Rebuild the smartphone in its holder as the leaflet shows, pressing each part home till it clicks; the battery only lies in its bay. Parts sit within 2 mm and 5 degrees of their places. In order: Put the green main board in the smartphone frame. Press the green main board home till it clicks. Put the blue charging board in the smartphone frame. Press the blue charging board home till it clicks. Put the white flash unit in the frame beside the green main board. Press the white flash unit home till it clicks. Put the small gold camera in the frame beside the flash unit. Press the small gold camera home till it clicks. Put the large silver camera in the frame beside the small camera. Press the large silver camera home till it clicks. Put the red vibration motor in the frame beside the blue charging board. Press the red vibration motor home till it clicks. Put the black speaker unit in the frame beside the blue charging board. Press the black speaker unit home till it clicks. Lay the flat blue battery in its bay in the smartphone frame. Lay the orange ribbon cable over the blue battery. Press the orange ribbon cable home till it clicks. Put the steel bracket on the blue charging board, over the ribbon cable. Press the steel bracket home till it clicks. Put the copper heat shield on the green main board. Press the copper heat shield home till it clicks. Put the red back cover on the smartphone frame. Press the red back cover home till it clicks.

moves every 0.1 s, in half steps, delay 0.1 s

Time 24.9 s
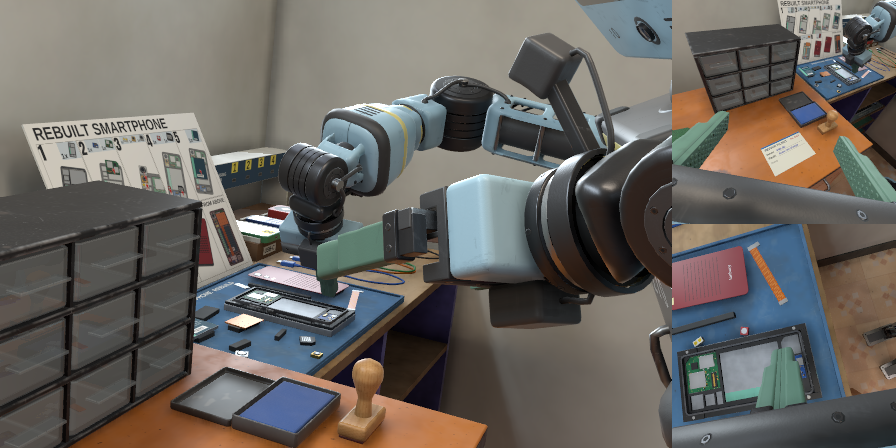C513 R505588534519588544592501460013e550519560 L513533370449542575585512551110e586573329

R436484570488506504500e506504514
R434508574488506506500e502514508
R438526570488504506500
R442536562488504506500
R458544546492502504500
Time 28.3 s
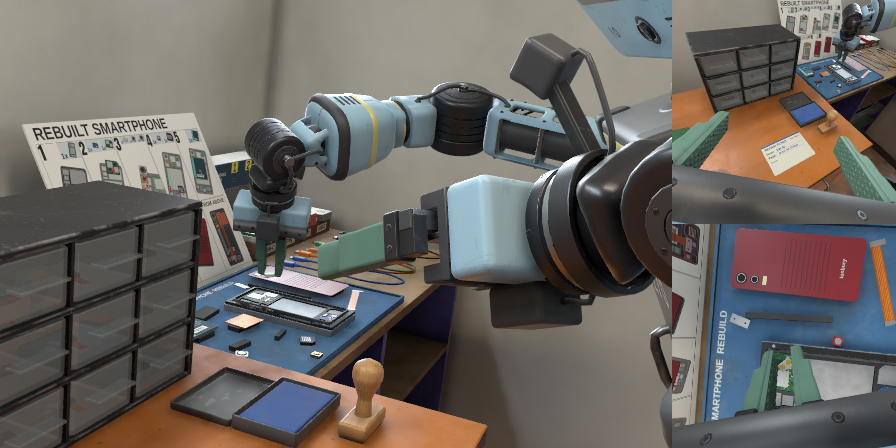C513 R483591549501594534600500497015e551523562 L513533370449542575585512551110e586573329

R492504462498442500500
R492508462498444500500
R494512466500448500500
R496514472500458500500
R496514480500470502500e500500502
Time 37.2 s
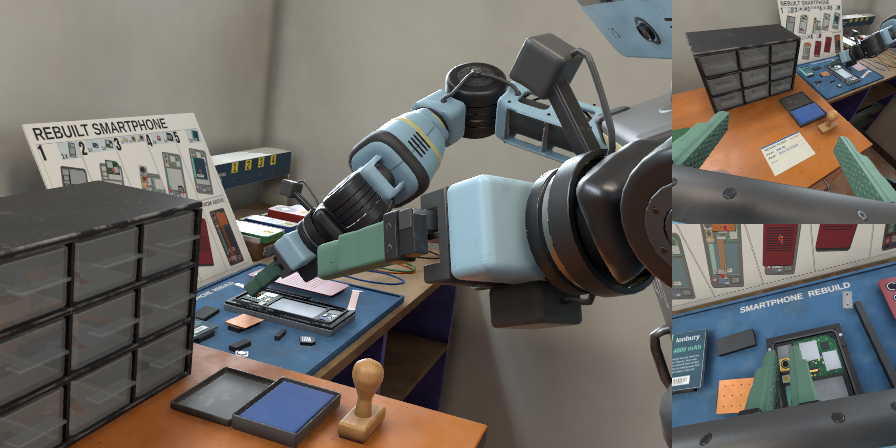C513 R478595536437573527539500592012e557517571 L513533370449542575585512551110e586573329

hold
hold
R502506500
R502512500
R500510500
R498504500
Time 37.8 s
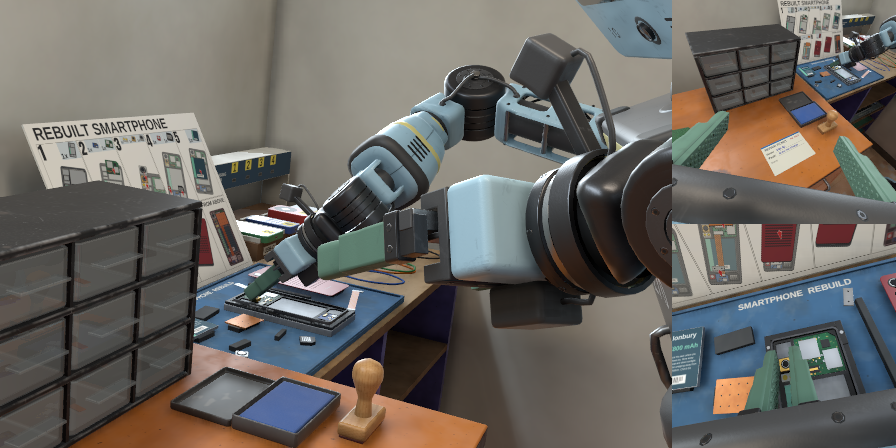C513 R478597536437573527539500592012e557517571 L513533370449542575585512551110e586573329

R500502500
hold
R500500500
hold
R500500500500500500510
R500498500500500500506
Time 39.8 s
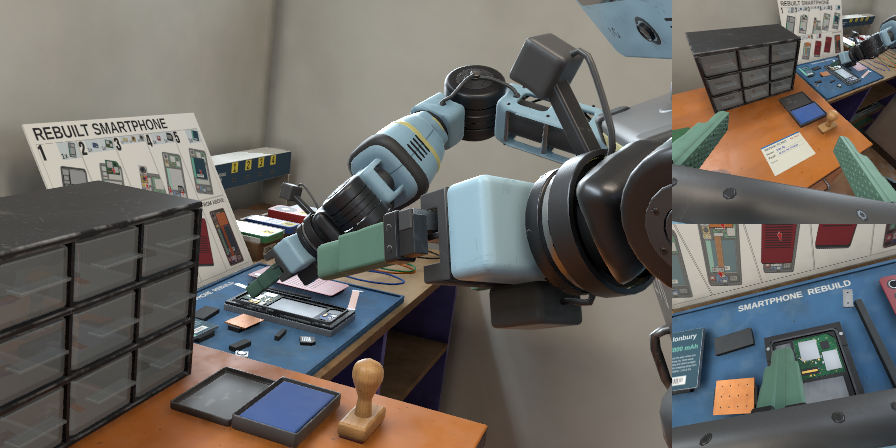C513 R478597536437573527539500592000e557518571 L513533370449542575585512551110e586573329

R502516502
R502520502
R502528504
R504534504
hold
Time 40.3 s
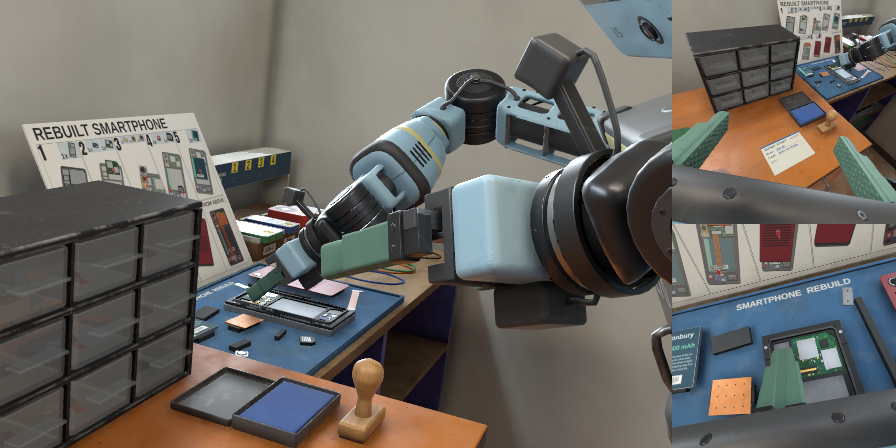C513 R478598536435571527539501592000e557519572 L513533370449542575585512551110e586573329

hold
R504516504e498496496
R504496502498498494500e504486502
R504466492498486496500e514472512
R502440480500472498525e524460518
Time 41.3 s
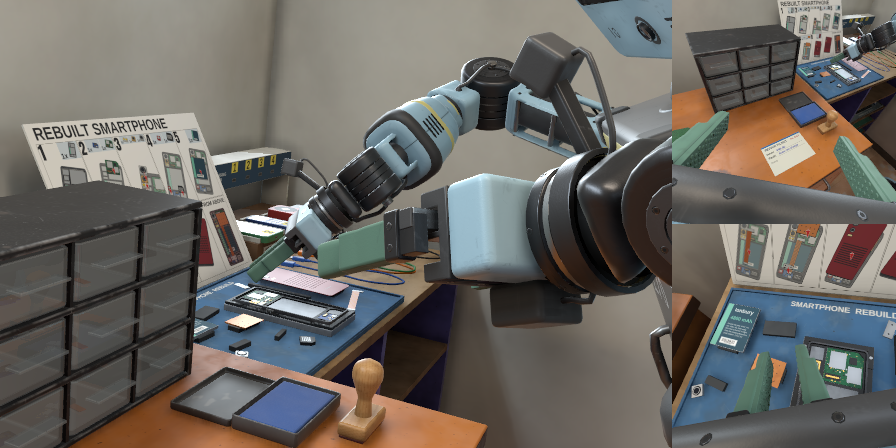C513 R478586524431572491488501599025e564513579 L513533370449542575585512551110e586573329

R502502452500442500500e506500506
R502504460500450500500e500494498
R502506468500460502500e494484488
R500502470500464502500e492480484
R502508472500466500500e490498488
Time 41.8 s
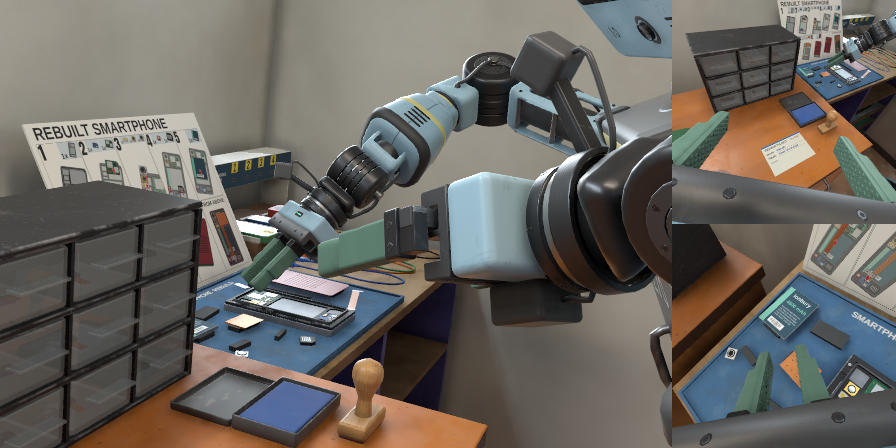C513 R479587514440571464450501586025e564511579 L513533370449542575585512551110e586573329

R500504476500470500500e494524502
R502508478500472500500e498554516
R502508478498470500500e502570520
R504510472498464500500e498588514
R502506464500454502500e492598500
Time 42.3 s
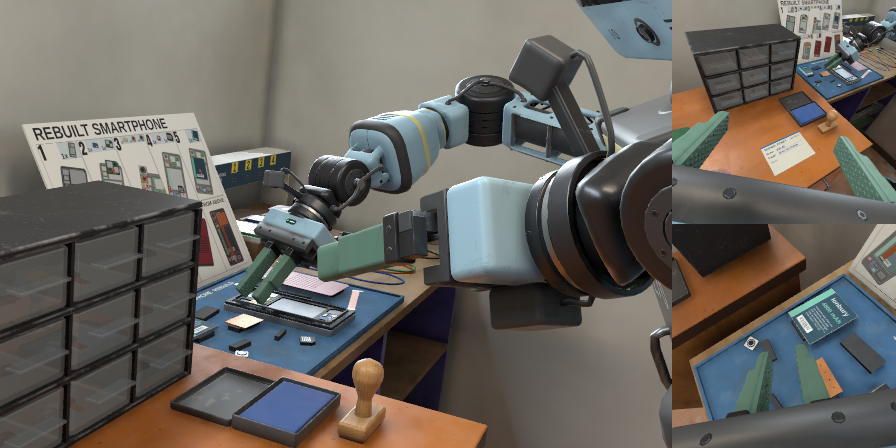C513 R479588507454570446425502566025e563525580 L513533370449542575585512551110e586573329

R504518460500446500500e484596482
R502514456498442500500
R504516454498442502500
R504518454498444502500
R504518460498448500500
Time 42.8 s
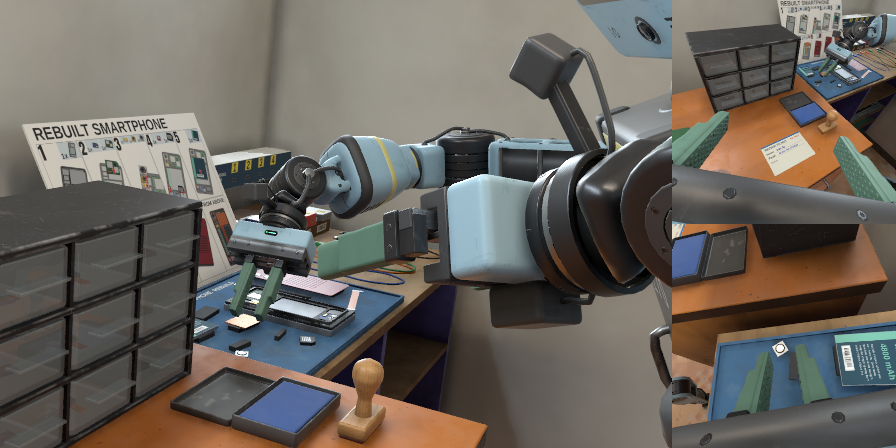C513 R480592496484569430403502525025e557542573 L513533370449542575585512551110e586573329

R502518466498458500500
R502518476498470500500
R502514488500482500500
R502510496500492500500
R500506498
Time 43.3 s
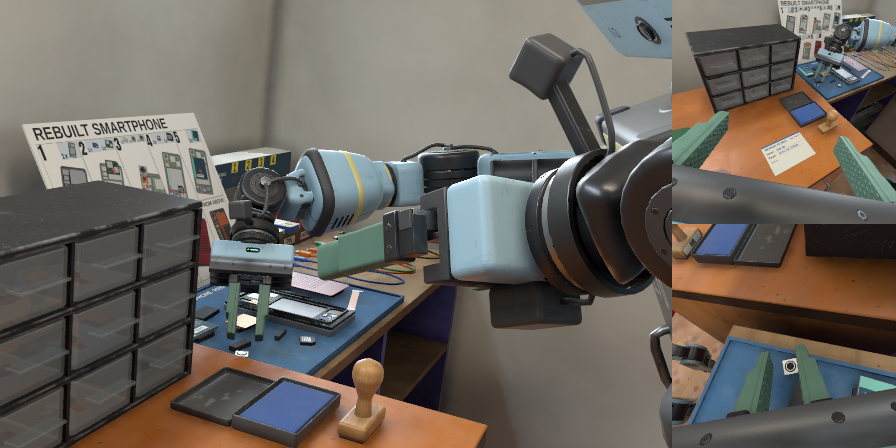C513 R480596490506568427400502494025e549548556 L513533370449542575585512551110e586573329

hold
hold
hold
R498512500
R496524498
R498522496
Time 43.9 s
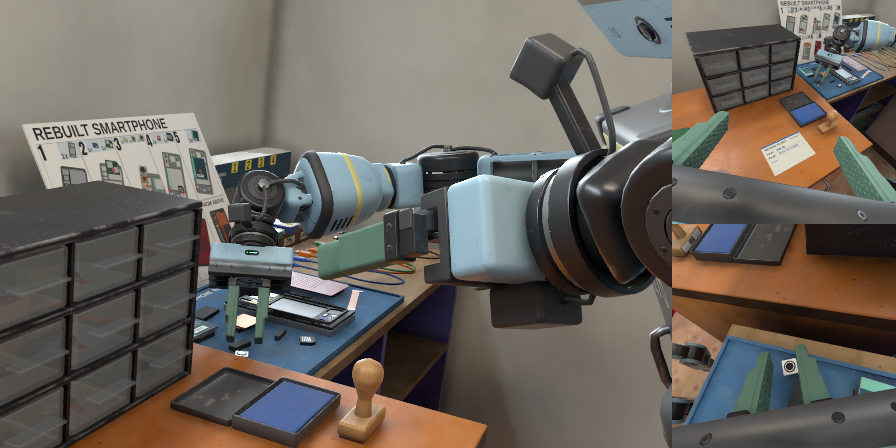C513 R480597489506568427400502495025e549548555 L513533370449542575585512551110e586573329

R498512498
hold
hold
R500500502500500500488
hold
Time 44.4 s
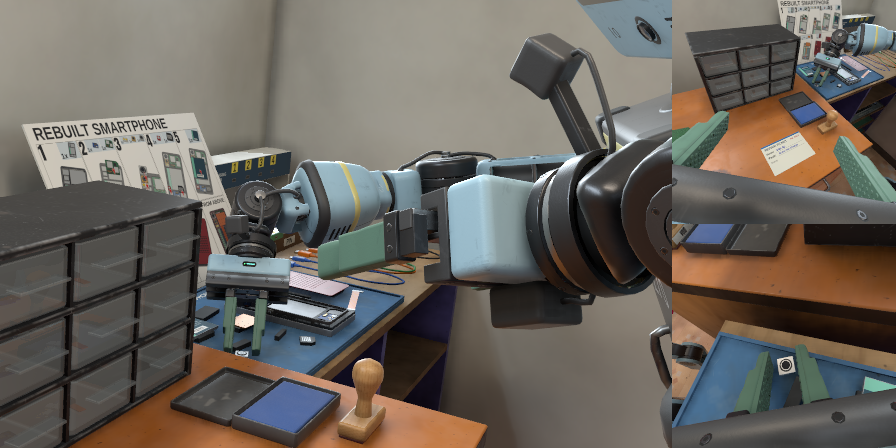C513 R480600489506568427400502494025e548550554 L513533370449542575585512551110e586573329

hold
hold
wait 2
R500486502
R500472508500502500500
R496464528500508502500
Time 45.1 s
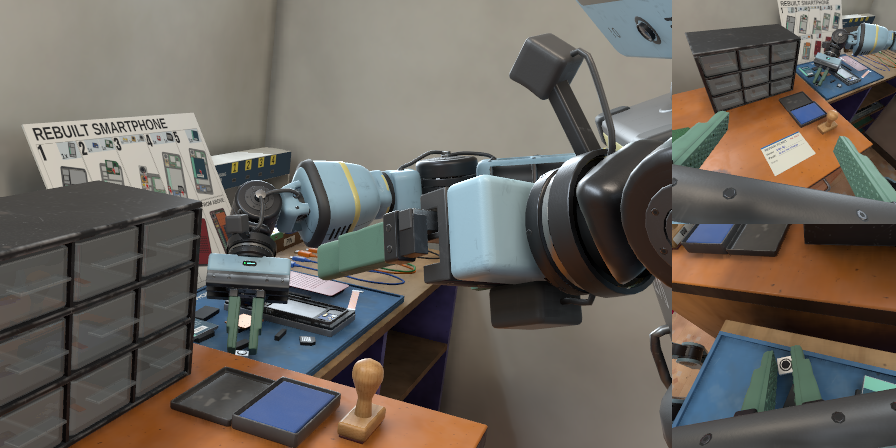C513 R480600489506568427400502495016e548549554 L513533370449542575585512551110e586573329

R494466554500516500500
R490472580500522500500
R488484596500528500500
R488492602500530500500e538488564
R488498604500530500500e538490558
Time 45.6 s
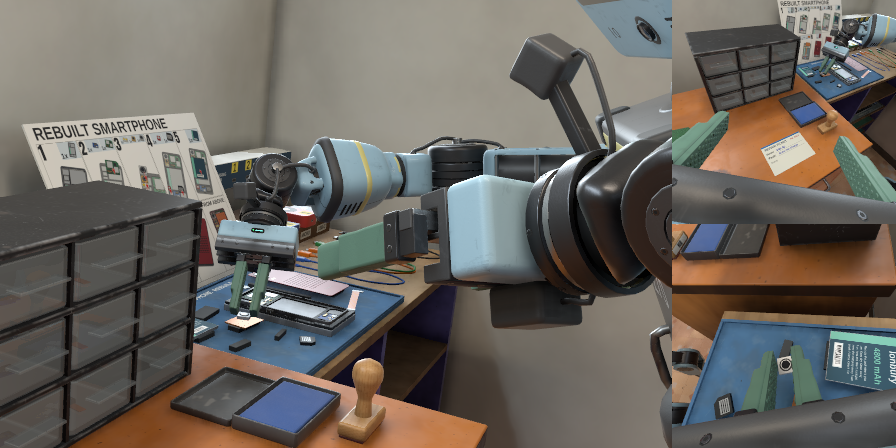C513 R477592506493568427401502511016e555545568 L513533370449542575585512551110e586573329

R488502598500528500500e536494548
R490506590500526500500
R492508574500522500500
R494512554500516500500
R496512530500508500500
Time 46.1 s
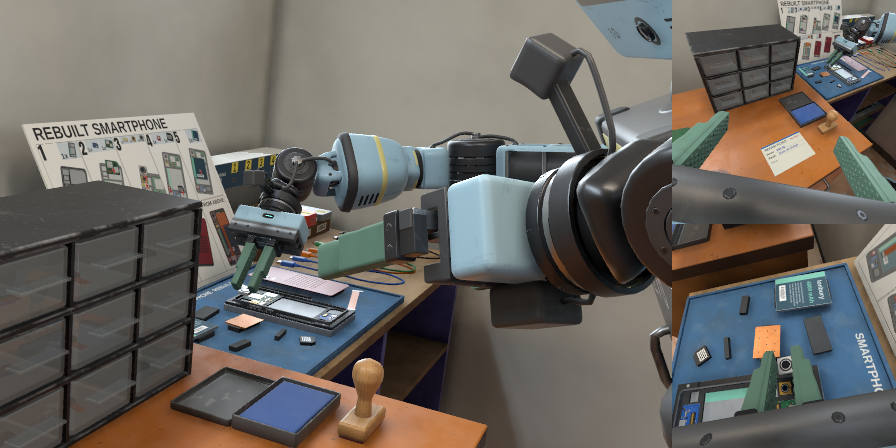C513 R475593531475568431407502536016e564544580 L513533370449542575585512551110e586573329

R498510512
hold
hold
R500502500
hold
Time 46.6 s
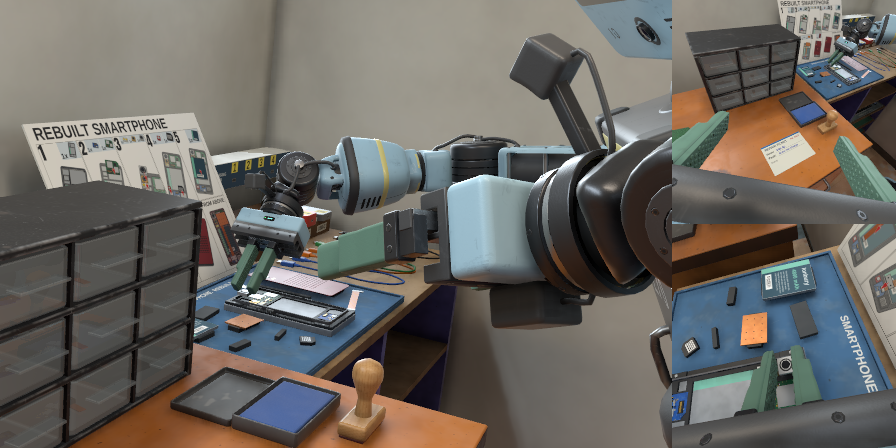C513 R474595535473568432408502539016e565545581 L513533370449542575585512551110e586573329

hold
hold
R500504500
R500510500
R500510500
hold
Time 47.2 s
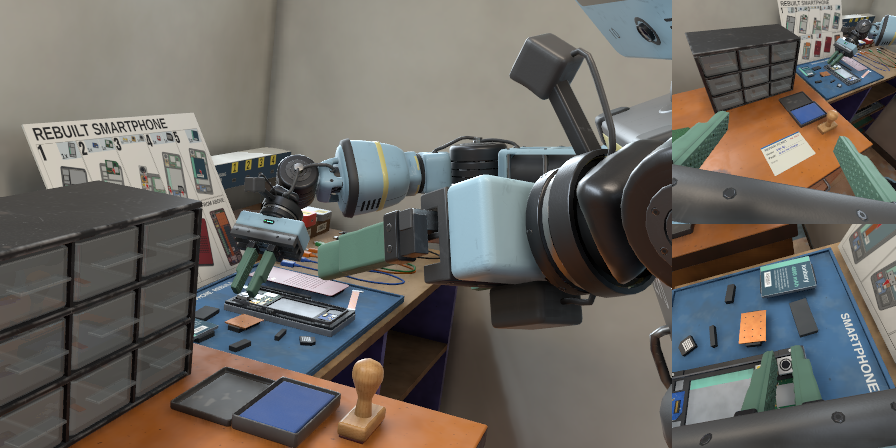C513 R474596535473568432408502539016e565546581 L513533370449542575585512551110e586573329

hold
R500500498500502500510
R500502500500502500506
hold
R500500500
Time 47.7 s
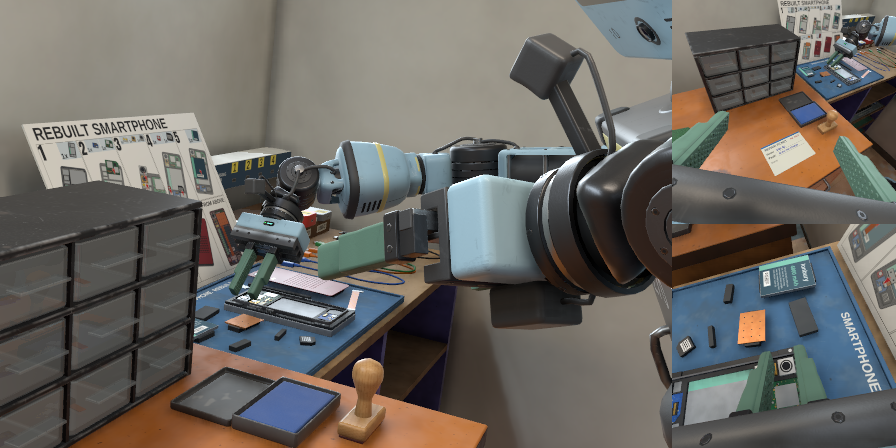C513 R474597535472568432408502540022e565546581 L513533370449542575585512551110e586573329

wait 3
R500496500
R500492500
hold
R500498500500500500478
R502500500
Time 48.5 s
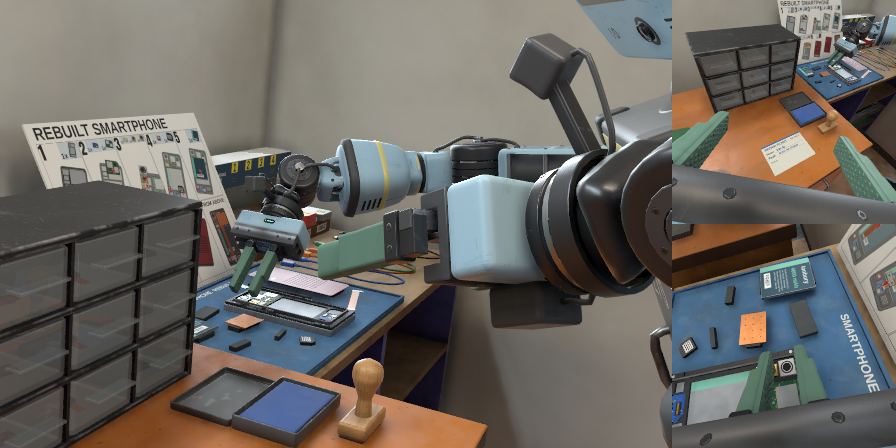C513 R474595535472568432408502540022e565546581 L513533370449542575585512551110e586573329

R504502502
R504506502
R502512500
R502516500
R502522502
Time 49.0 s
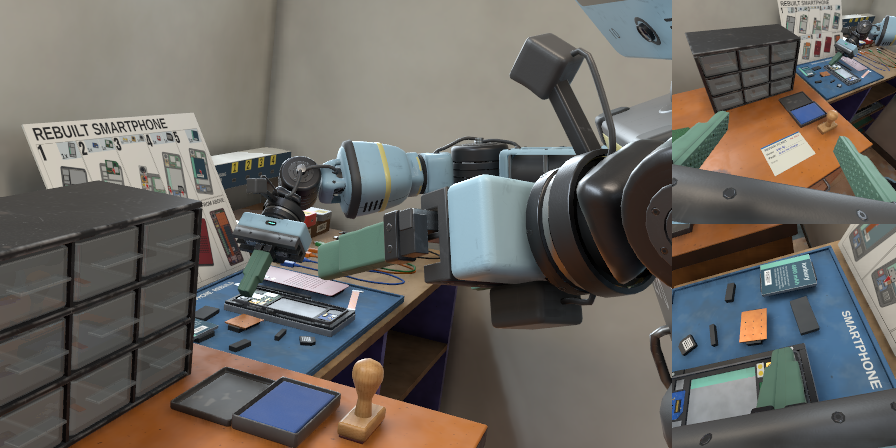C513 R475596535472568432408502540000e565546582 L513533370449542575585512551110e586573329

R504530504
R504534504
hold
R504534504
R504534502
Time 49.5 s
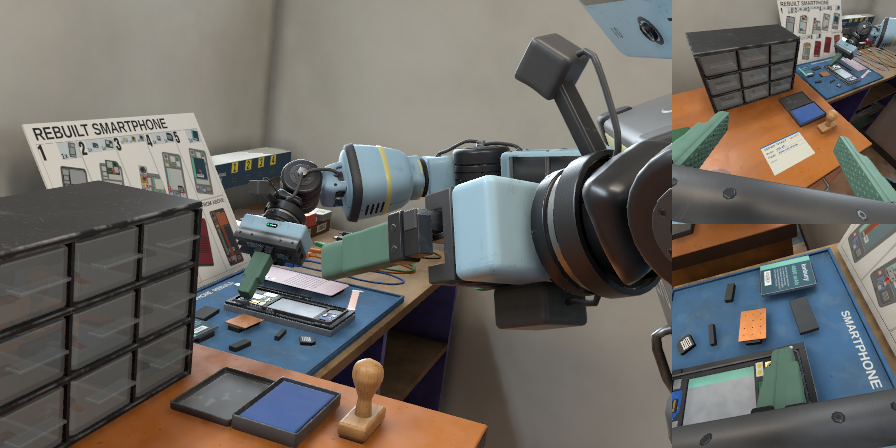C513 R475597535471566431408501540000e566547582 L513533370449542575585512551110e586573329

hold
R504532502
R504518502
R506500502
R510474504
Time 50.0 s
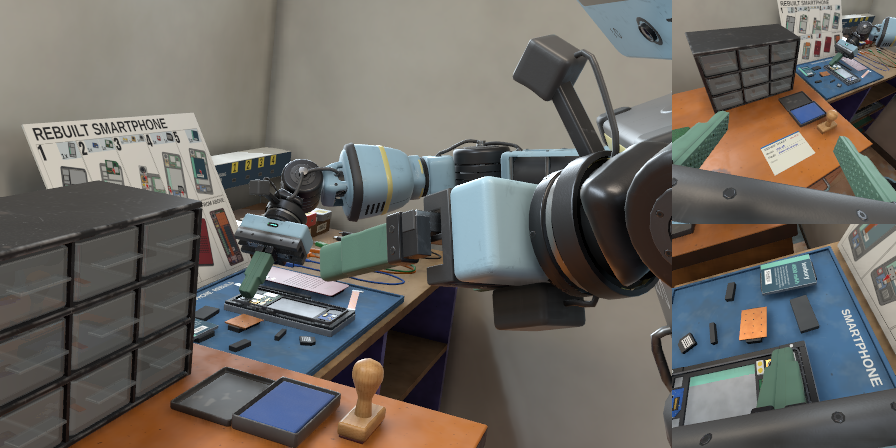C513 R475597535471567431408502540000e566547582 L513534370449542575585512551110e586573329

R522448508500500500521
R548452522498502502500
R572480532496502502500e572486558
R578506536494502504500e582498556
R572524534494502504500e574510544
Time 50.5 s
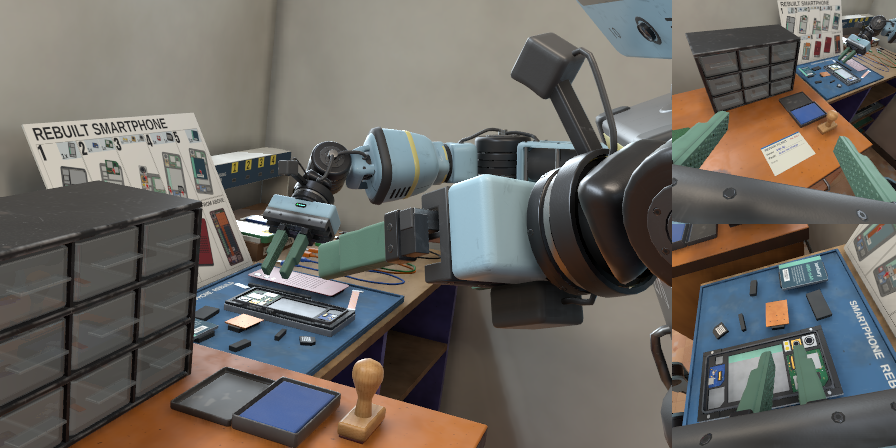C513 R489589542469565431409501541021e581542595 L513533370449542575585512551110e586573329

R558532526e558512530
R542526518496500502500e538510518
R524522510
R508516504
hold
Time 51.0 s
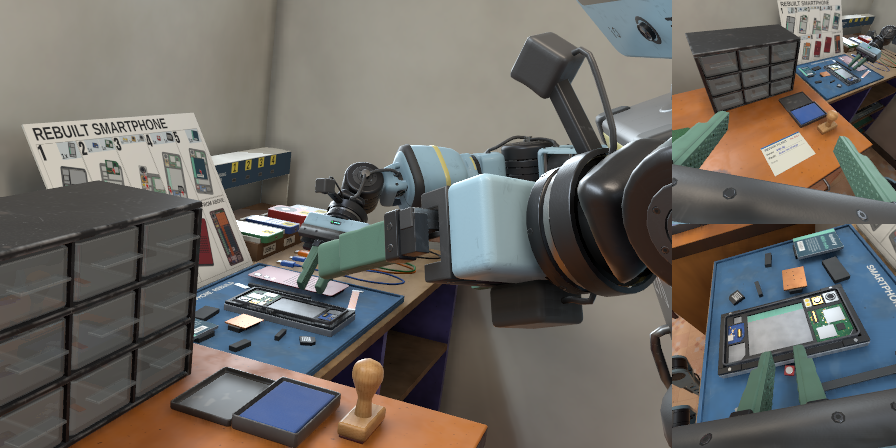C513 R499596546468563429409501542021e591545599 L513533370449542575585512551110e586573329

R500504500
hold
hold
R500514502
R500528502
R500524500
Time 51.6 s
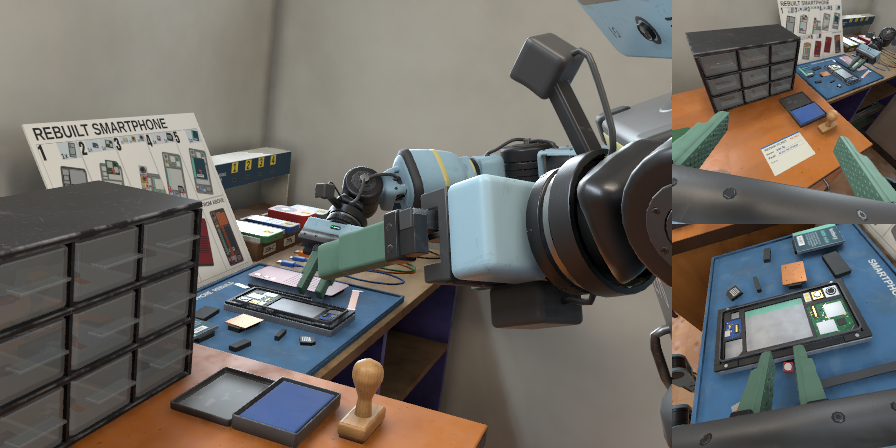C513 R499598546468563429409501542021e591546599 L513533370449542575585512551110e586573329

R500512498
hold
hold
R500500500500500500487
hold
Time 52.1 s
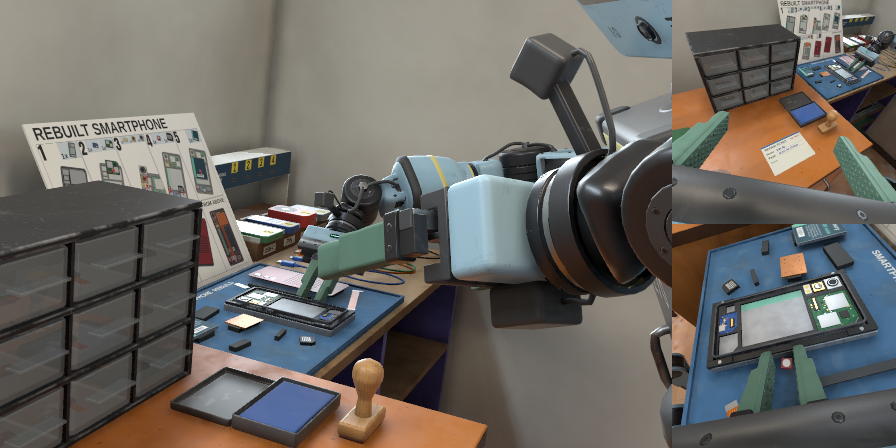C513 R499601546468563429409501542021e590547599 L513533370449542575585512551110e586573329

hold
hold
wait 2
R500486500500502500500
R500472498500508500500
R500466490502520500500
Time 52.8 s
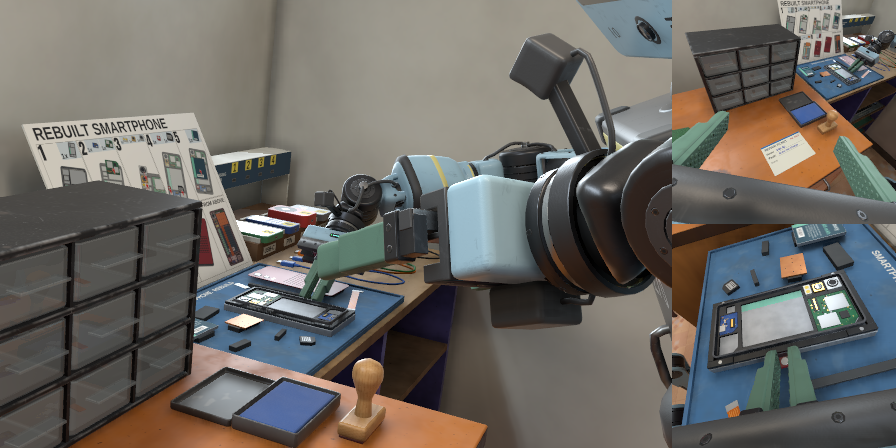C513 R499600546468563429409501542010e591547599 L513533370449542575585512551110e586573329

R502472482502532500500
R504478478500538500500e524466514
R504486478500540500500e514456510
R502492480500538500500e506450506
R502494484498532500500e498448502
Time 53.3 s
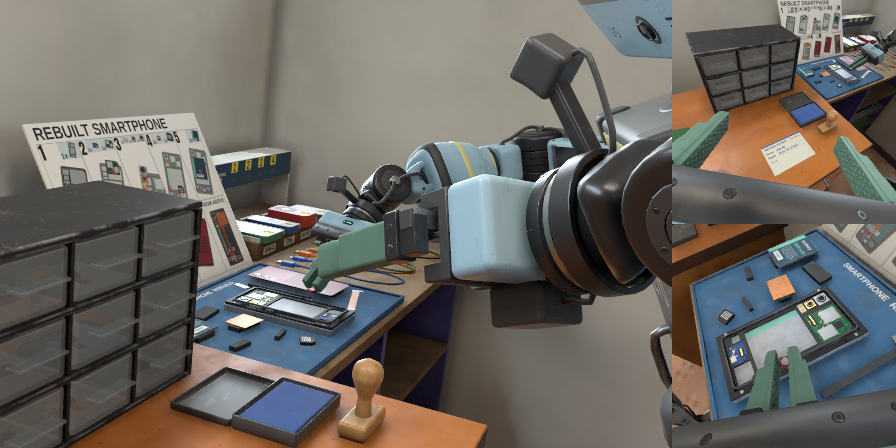C513 R500593541447564444427500569010e597536603 L513533370449542575585512551110e586573329

R502496488498526500500
R502498488500522500500
R502498488500522500500
R502500488500526498500
R502500486500532498500
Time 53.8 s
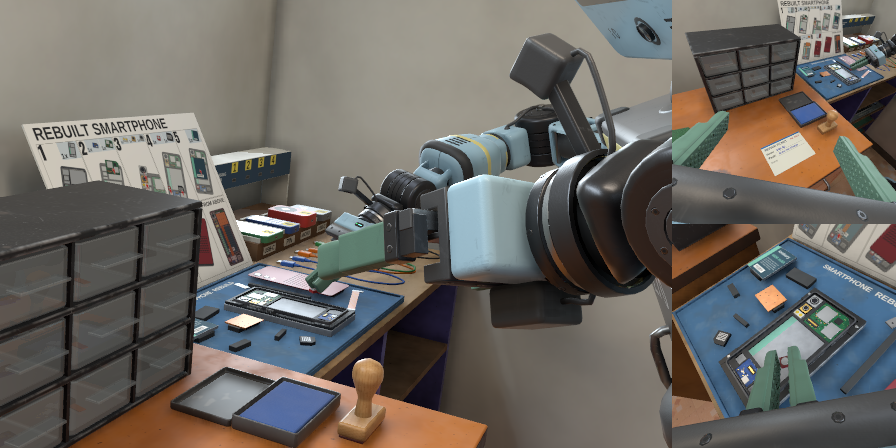C513 R501592538437563456443501582010e596530603 L513533370449542575585512551110e586573329

R502498484500536500500
R502498482500538502500
R502498476500546502500e464528484
R504500472500554500500e442528472
R506500470498558502500e428530460
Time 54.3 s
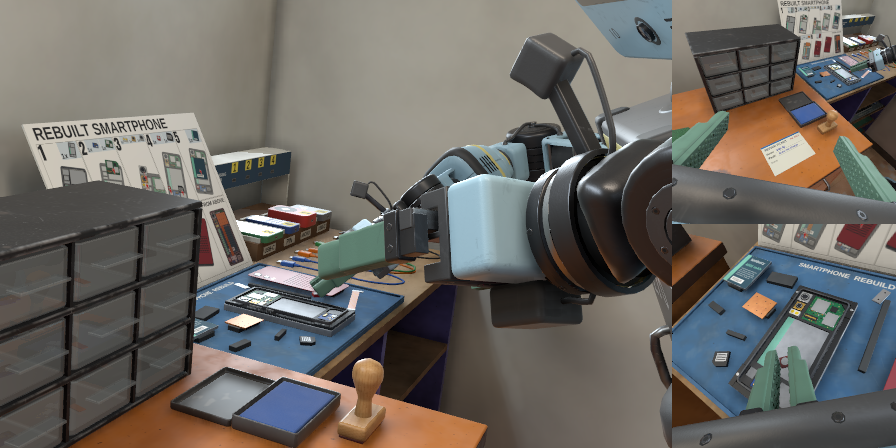C513 R502592532425564484479500598010e588540599 L513533370449542575585512551110e586573329

R506502472498556502500
R506504474500554500500
R508508474500550498500
R506508480500540500500
R506510486502530500500
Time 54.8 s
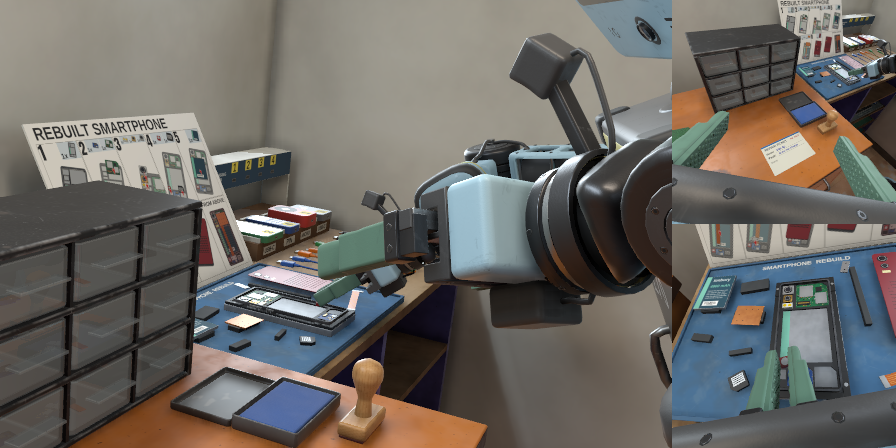C513 R503592525425564518524501597010e571547587 L513533370449542575585512551110e586573329

R504510494502518500500
R500508498
R500506500
hold
R500500500
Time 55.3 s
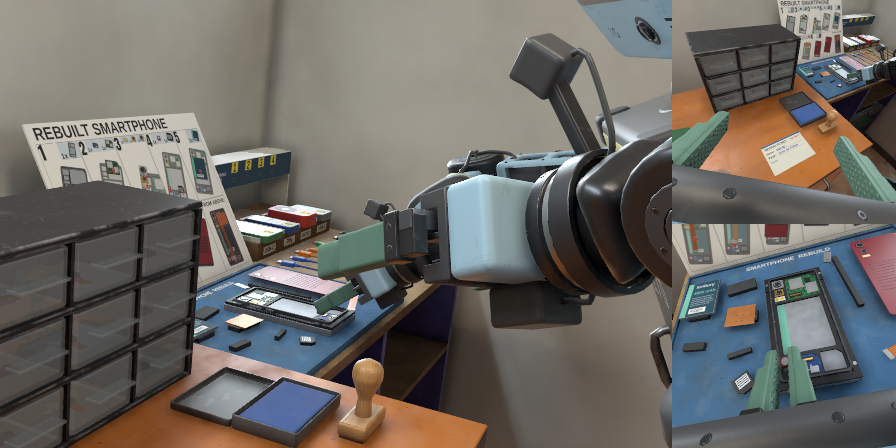C513 R504595523428564529538500593010e566551580 L513533370449542575585512551110e586573329

hold
hold
R500506502e500498500
R500512502e498496498
R500510500e498498498
Re500504498
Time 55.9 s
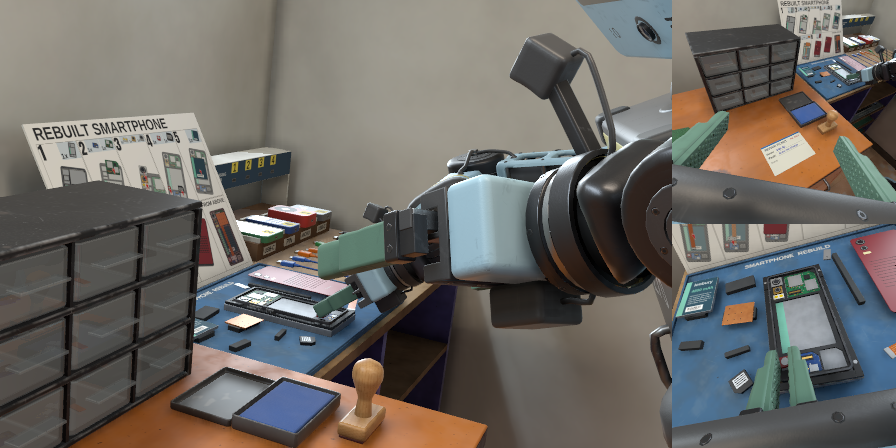C513 R504596523428564529538500593010e565550580 L513533370449542575585512551110e586573329

R500502500
hold
hold
R500500500500500500506
hold
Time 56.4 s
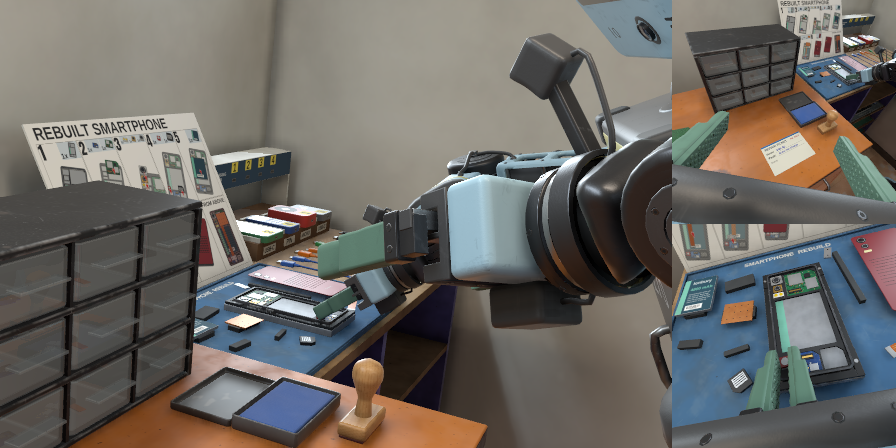C513 R504596523428564529538500593016e566551580 L513533370449542575585512551110e586573329

hold
hold
R500496500
R500494500
hold
R500500500500502500484
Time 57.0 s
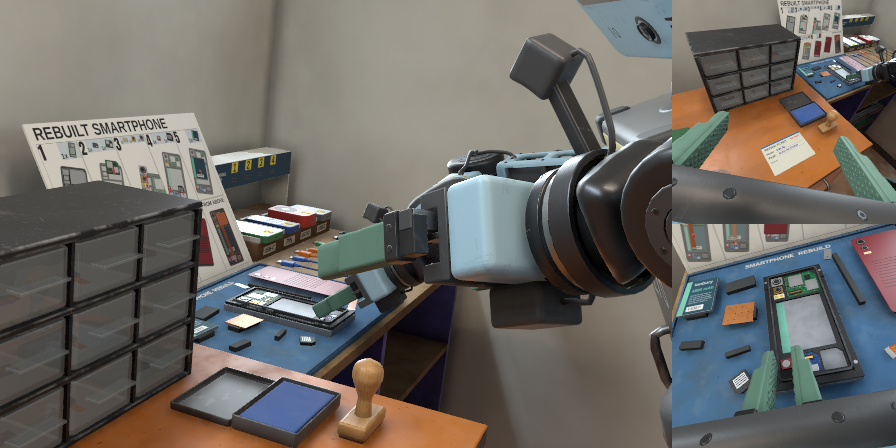C513 R504596523428564529538500593016e566551580 L513533370449542575585512551110e586573329

R500500506
R500502510
R500506508
R500512504
R500516502
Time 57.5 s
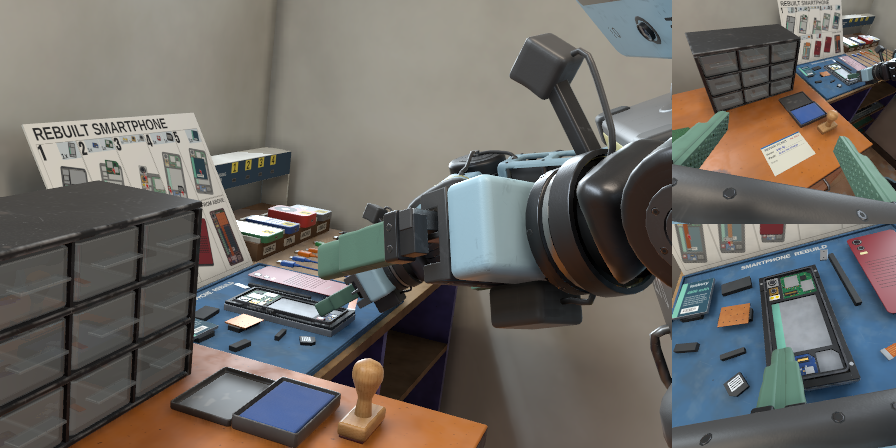C513 R504597525429564530539500592000e566551581 L513533370449542575585512551110e586573329

R502520502
R504526502
R506532502
R504532502
R504532500498498492500
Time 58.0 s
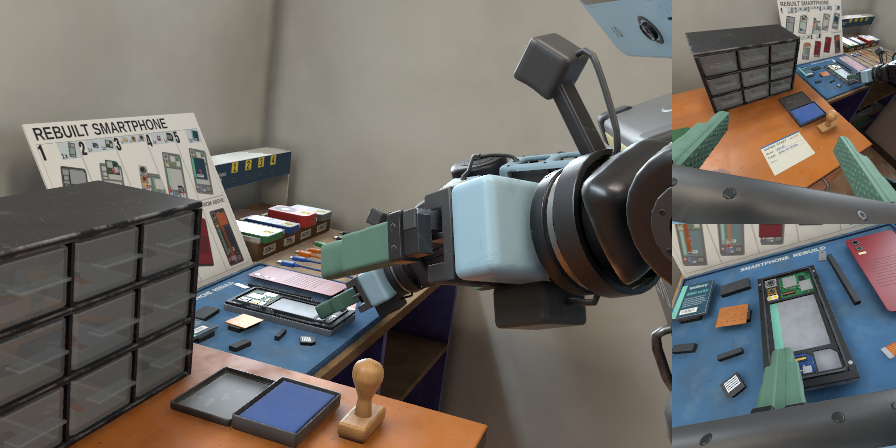C513 R504597525427561530539501592000e567552581 L513533370449542575585512551110e586573329

R502532500
hold
R502528500
R502514500
R502496498498502492500
R500470494498512492500e474472482
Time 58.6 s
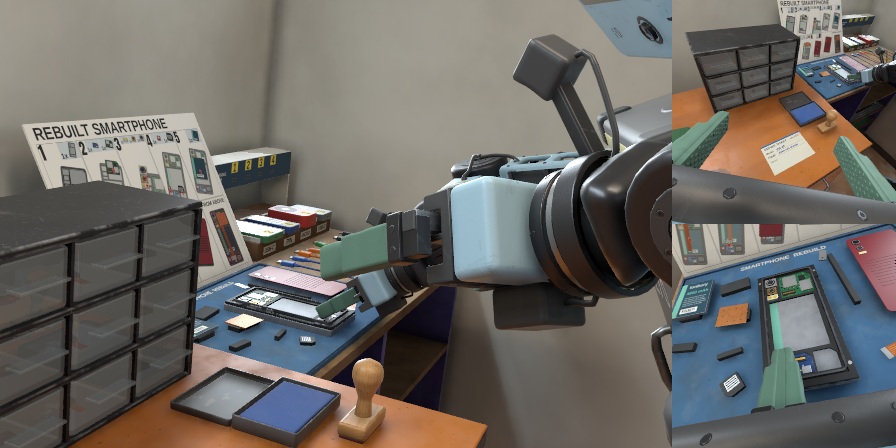C513 R504597525428562529538501592000e567552582 L513534370449542575585512551110e586573329

R498446486498526494530e450446462
R494454478498540494500e434440436
R492478474496550494500e432446420
R492494474496554494500e438452412
R492502476496556494500e448456412
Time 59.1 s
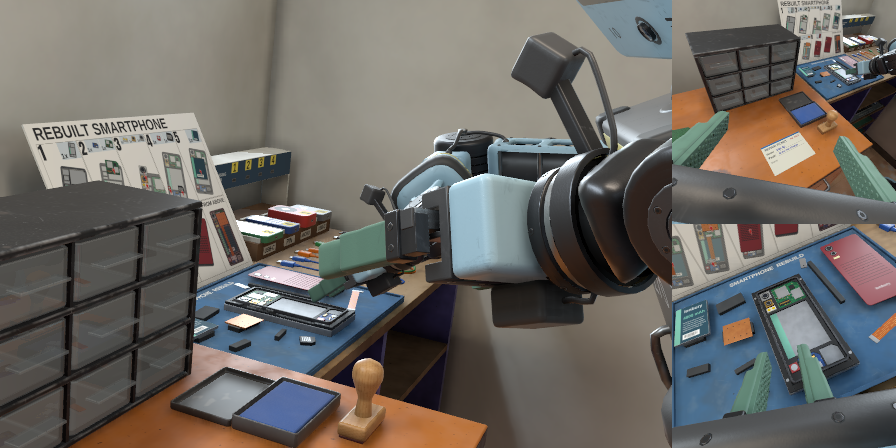C513 R503589521441566547563500578030e555541569 L513533370449542575585512551110e586573329

R494508474494556496500e458464414
R494514474494554496500e466470416
R494518474494552498500e474480424
R494520476494550498500e480486430
R496520480494542498500e486492442
